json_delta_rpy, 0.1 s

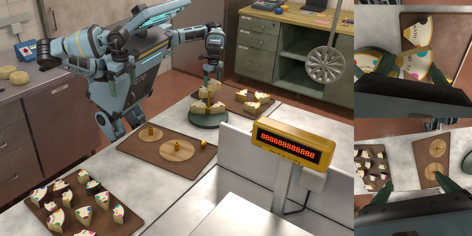R 320 -424 364, 0 0 -100, 0 100 0, 110. L 393 243 115, -1 0 -100, 34 94 0, 85. Base. Camera 1150 -1347 1003, -45 71 -54, 85 53 -1

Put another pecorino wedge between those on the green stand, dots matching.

{"left": {"position": {"x": 8.4, "y": -19.5, "z": 0.0}, "rotation": {"roll": 0.2, "pitch": -0.2, "yaw": 8.9}, "grip": 0.74}}
